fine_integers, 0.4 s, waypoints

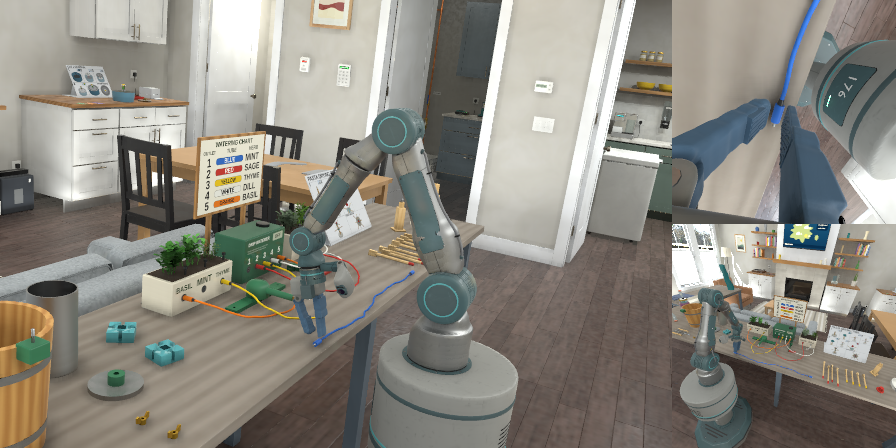R 347 31 37, -27 2 -96, -96 -1 27, 19. Base. Camera -337 1434 743, 42 -87 -25, -88 -45 11
34665,3086,3722,20951,-20767,-3111,1885,0,0,0

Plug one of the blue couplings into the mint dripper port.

33934,3212,1006,20963,-20758,-3108,1737,-7,-1,-1
